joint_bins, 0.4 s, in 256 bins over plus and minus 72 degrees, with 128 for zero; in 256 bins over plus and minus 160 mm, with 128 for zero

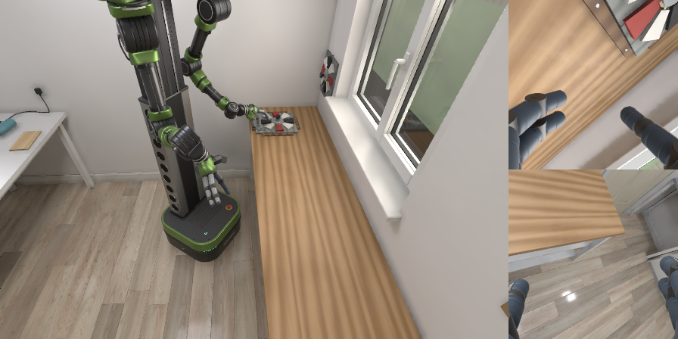R joints 28 5 116 28 -109 36, 548 -396 355, 66 -25 -71, 26 -80 53, 126, tips 0 -75 146, 12 74 147, -12 74 147. L joints -2 -40 101 -94 -58 -36, 295 363 151, 59 39 -71, 11 83 54, 54, tips 0 36 145, 12 -35 147, -12 -35 147. Torso joints 796. Base. Camera 988 -907 1092, -38 63 -67, 85 53 1

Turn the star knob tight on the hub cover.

128 128 128 128 128 128 255 128 128 128 128 128 128 128 128 128 128 128 128 128 128 128 110 128 128 128 128 128 128 128 128 128 128 128 128 128
